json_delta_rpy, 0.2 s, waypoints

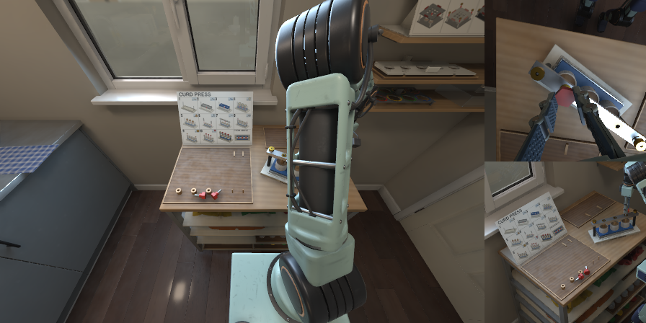R 448 -193 1058, 0 0 -100, -43 90 0, 30. Base. Camera -2 135 1562, 65 0 -76, 1 -100 0

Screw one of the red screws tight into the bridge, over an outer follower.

{"arm": {"position": {"x": -1.0, "y": 1.0, "z": -0.7}, "rotation": {"roll": 0.1, "pitch": 0.5, "yaw": -27.2}, "grip": 0.16}, "base": {"forward": -0.1, "left": 0.0, "turn_left": 0.0}}
